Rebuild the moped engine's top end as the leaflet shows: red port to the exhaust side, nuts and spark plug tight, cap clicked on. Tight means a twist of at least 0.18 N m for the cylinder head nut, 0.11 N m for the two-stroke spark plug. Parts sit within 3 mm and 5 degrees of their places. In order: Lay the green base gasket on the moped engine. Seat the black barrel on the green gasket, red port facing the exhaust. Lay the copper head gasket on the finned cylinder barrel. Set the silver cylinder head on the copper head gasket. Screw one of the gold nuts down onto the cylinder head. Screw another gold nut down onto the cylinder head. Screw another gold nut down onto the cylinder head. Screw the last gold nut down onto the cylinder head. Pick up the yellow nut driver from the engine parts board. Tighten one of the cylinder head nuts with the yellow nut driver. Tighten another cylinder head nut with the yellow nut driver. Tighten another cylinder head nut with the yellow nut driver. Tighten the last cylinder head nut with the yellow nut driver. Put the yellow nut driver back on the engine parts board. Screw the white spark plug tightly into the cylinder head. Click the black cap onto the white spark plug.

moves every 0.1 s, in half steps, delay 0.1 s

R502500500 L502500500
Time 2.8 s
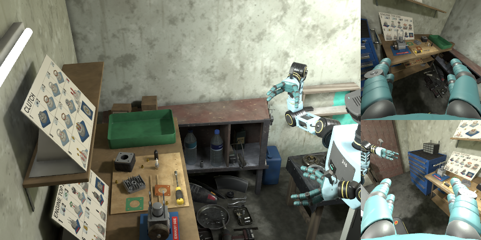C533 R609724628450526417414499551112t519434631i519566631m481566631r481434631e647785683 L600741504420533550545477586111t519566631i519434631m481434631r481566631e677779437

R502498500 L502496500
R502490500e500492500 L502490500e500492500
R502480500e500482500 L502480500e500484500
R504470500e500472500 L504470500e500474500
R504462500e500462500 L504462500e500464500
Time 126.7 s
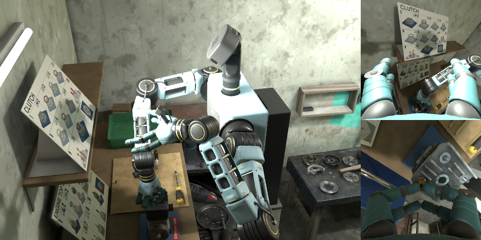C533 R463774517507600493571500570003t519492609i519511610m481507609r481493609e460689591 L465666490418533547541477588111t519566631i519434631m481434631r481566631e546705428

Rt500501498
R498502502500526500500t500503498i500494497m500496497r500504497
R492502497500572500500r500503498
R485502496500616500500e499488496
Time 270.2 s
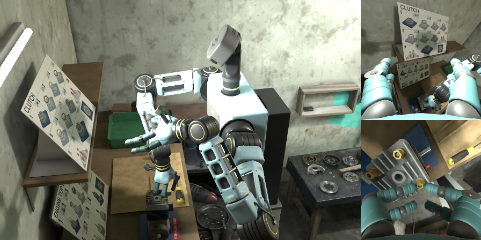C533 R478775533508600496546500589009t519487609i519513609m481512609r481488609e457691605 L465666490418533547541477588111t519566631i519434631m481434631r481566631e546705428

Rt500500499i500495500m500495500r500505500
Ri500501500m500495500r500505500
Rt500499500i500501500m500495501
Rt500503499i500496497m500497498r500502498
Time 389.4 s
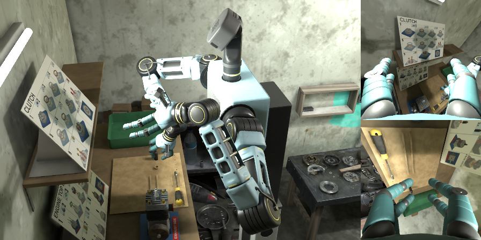C533 R467761584458586528409462483029t519478631i519522631m481522631r481478631e461682631 L466653490418532547541477588111t519566631i519434631m481434631r481566631e545692428

R499550662532442499500e598510658
R497554662536444487500e634508671
R495562660537444476500e663502662
R492568657536444471500e677502636
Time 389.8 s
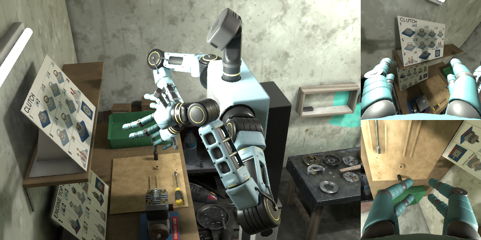C533 R466769609447581526421465450029t519478631i519522631m481522631r481478631e474682655 L465653490418532547541477588111t519566631i519434631m481434631r481566631e545692428

R487574649532446467500e662498598
R480582640528450468500e624500561
R473586623521458475500e573504530
R470590601516464482500e527514508
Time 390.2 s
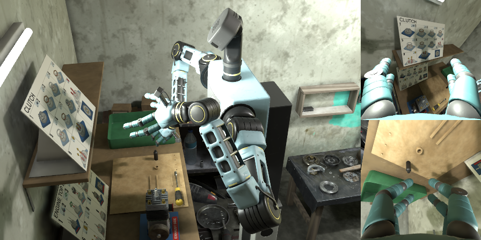C533 R463783636455585526438491422029t519478631i519522631m481522631r481478631e502683675 L466652490418532547541477588111t519566631i519434631m481434631r481566631e545692428

R472582571508474489500e495520495
R476570544505484493500e484526490
R485546520502492498500e484522490
Re491514493
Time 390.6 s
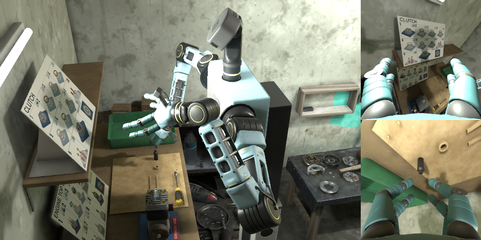C533 R459795647457587525449499414029t519478631i519522631m481522631r481478631e502685674 L465653490418533547541477588111t519566631i519434631m481434631r481566631e545692428

hold
hold
hold
hold
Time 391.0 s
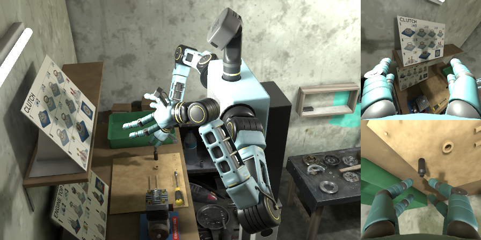C533 R458798648457587524451500413029t519478631i519522631m481522631r481478631e501687673 L465653490418533547541477588111t519566631i519434631m481434631r481566631e545692428

hold
R490516503
R483534507
R479546509
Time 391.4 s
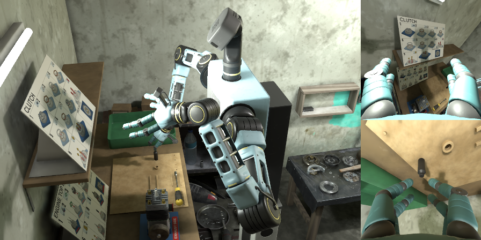C533 R456800649457587524451500413029t519478631i519522631m481522631r481478631e499688672 L465653490418533547541477588111t519566631i519434631m481434631r481566631e545692428

R481544509
R489528506
R496514503
hold
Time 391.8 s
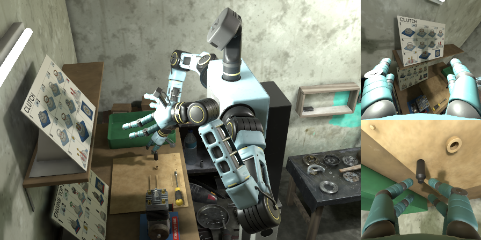C533 R454806650457587524450500413029t519478631i519522631m481522631r481478631e496692670 L465653490418533547541477588111t519566631i519434631m481434631r481566631e545692428

hold
hold
hold
Rt500504500i500496500m500495500r500505500
hold
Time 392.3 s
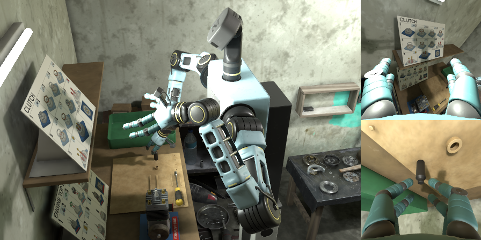C533 R454806650457587524450500413028t519478631i519522631m481522631r481478631e496692670 L465653490418533547541477588111t519566631i519434631m481434631r481566631e545692428

Rt500504500i500496500r500505500
Rt500504500i500496500m500495500r500505500
Rt500504500i500496500m500496500r500505500
Rt500504500i500496500m500496500r500505500
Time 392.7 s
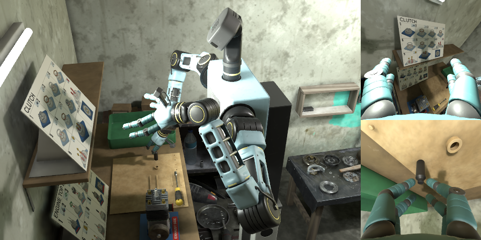C533 R454806650457587524451500413018t519483631i519517631m481516631r481484631e496692670 L465653490418533547541477588111t519566631i519434631m481434631r481566631e545692428

Rt500504500i500496500m500495500r500505500
Rt500504500i500496500r500505500
Rt500504500i500496500m500496500r500505500
Rt500499500i500501500m500495500r500505500
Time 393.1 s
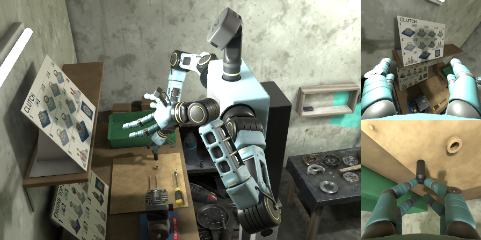C533 R454806650457587524450500413010t519487631i519514631m481512631r481489631e496692670 L465653490418533547541477588111t519566631i519434631m481434631r481566631e545692428

Rt500499500i500501500r500505500
Rm500495500r500504500
Rt500501500i500498500m500499500r500501500
Rt500511496i500483493m500484492r500516492
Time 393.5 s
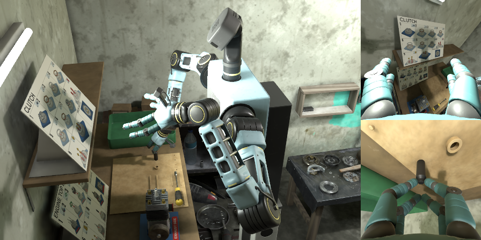C533 R454806650457587524450500413011t519487631i519514631m481508631r481494631e496692670 L465653490418533547541477588111t519566631i519434631m481434631r481566631e545692428

Rt500505500i500495500m500496500r500502500
Rt500505498i500491497m500490496r500510496
Rt500515492i500476487m500476485r500524485
Rt500524485i500463474m500464472r500536471
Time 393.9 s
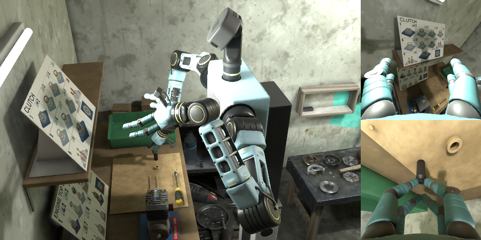C533 R454806650457587524450500413006t519490631i519512631m481506631r481495631e496692670 L465653490418533547541477588111t519566631i519434631m481434631r481566631e545692428

R502494500t500525484i500462472m500463470r500537469
R502482500r500537470
R502462500t500523486
R502442500
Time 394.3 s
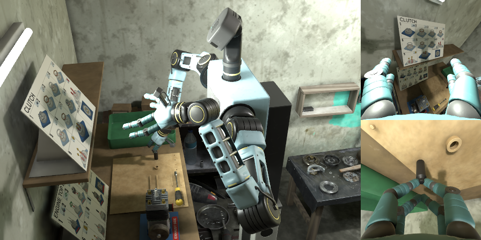C533 R454805650457587524450500413005t519491629i519512631m481505631r481496631e496691670 L465653490418533547541477588111t519566631i519434631m481434631r481566631e545692428

R502440502
R502458502
hold
hold
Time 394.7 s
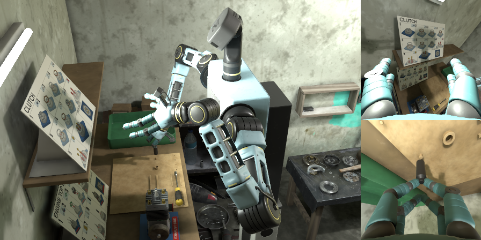C533 R454796650457587524450500413005t519491629i519511631m481505631r481496631e501686674 L466653490418533547541477588111t519566631i519434631m481434631r481566631e545692428

hold
R500498500
R502498500
R502494500
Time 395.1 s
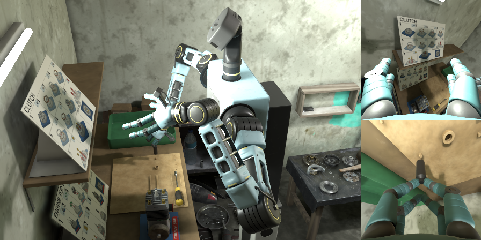C533 R454796650457587524450500413005t519491629i519511631m481505631r481496631e501686674 L465653490418533547541477588111t519566631i519434631m481434631r481566631e545692428

R501472496500496500500
R496444488500492500500
R489416469500484500500
R482400446500478500500
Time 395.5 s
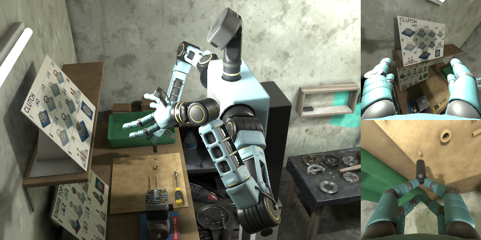C533 R453791649456587523453500412005t519491629i519511631m481505631r481496631e504684675 L465653490418533547541477588111t519566631i519434631m481434631r481566631e545692428

R476394419500470500500
R471394397500464500500
R470402379500458502500
R471410369500454502500
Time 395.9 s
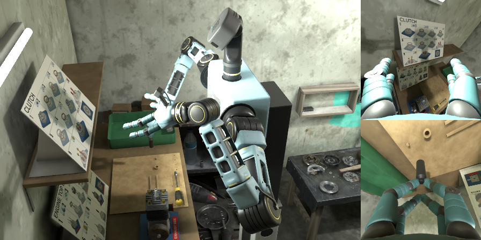C533 R449774636454587516468500405005t519491629i519511631m481505631r481496631e509680677 L465653490418533547541477588111t519566631i519434631m481434631r481566631e545692428

R476418362500450500500
R480424359498448500500
R487430354498446500500
R491432352498444500500
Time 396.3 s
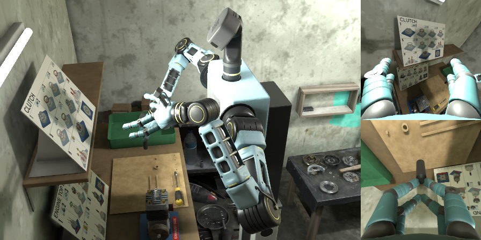C533 R444761613451587503495500400005t519491629i519511631m481505631r481496631e502681675 L465653490418533547541477588111t519566631i519434631m481434631r481566631e545692428

R497436351500444500500e410502452
R502440350500444500500t500523487i500462471
R508444349498444502500
R516448348498444500500
